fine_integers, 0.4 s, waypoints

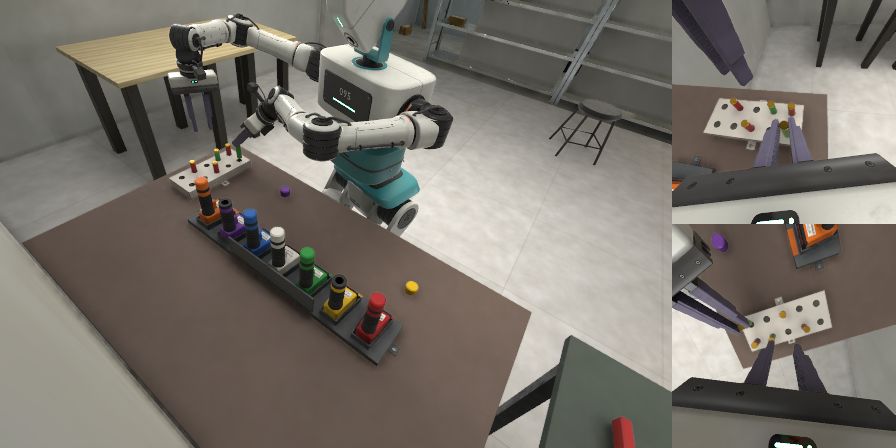R 454 -331 182, 0 0 -100, 98 -21 0, 36. L 357 -290 118, 32 -58 -75, -88 -48 0, 16. Base. Camera 779 674 747, -50 -51 -70, -77 63 9
45383,-33119,18230,24458,19690,63,3551,35659,-28962,11764,22696,-13466,8680,1647,0,0,0

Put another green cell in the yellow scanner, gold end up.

42052,-34351,10544,27253,15605,-9,3550,37223,-18469,15955,22686,-13457,8663,0,-5,3,1
